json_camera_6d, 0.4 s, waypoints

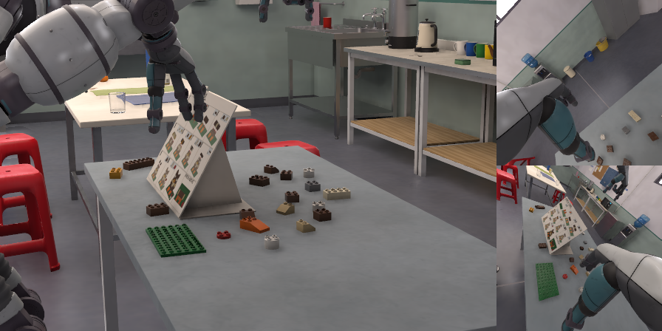R -145 -91 1590, 3 97 22, 42 -21 88, 119, tips 21 -14 152, 30 130 154, 6 130 155. L 100 -392 2131, 0 95 32, -98 6 -17, 69, tips 22 3 153, 22 -118 155, 8 -55 93. Base. Camera 554, -2 -98 -22
{"right": {"position": [-0.145, -0.091, 1.590], "rotation": [-0.905, -0.071, 0.419, 0.424, -0.214, 0.880], "gripper": 0.119, "thumb": [0.021, -0.014, 0.152], "index": [0.030, 0.130, 0.154], "middle": [0.006, 0.130, 0.155]}, "left": {"position": [0.100, -0.392, 2.131], "rotation": [0.183, 0.316, -0.931, -0.983, 0.061, -0.172], "gripper": 0.069, "thumb": [0.022, 0.003, 0.153], "index": [0.022, -0.118, 0.155], "middle": [0.008, -0.055, 0.093]}, "base": [0.000, 0.000, 0.000]}

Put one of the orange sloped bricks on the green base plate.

{"right": {"position": [-0.144, -0.091, 1.590], "rotation": [-0.905, -0.072, 0.419, 0.424, -0.212, 0.880], "gripper": 0.119, "thumb": [0.021, -0.014, 0.152], "index": [0.030, 0.130, 0.154], "middle": [0.006, 0.130, 0.155]}, "left": {"position": [0.073, -0.321, 2.222], "rotation": [-0.053, 0.458, -0.888, -0.998, 0.004, 0.061], "gripper": 0.045, "thumb": [0.022, -0.014, 0.153], "index": [0.022, -0.102, 0.155], "middle": [0.008, -0.055, 0.093]}, "base": [0.000, 0.000, 0.000]}
